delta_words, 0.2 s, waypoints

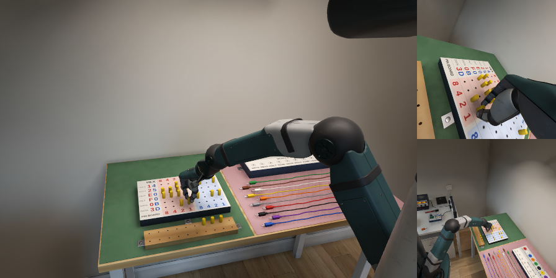R -49 632 799, 0 100 0, -69 0 72, 2, tips 15 34 124, 16 57 126, 7 45 63. Camera 692, 1 45 89, 100 -3 0

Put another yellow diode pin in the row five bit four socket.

R right 1 up 5 near 1 tipaway 0 open 6t500495500i500506499m500500501
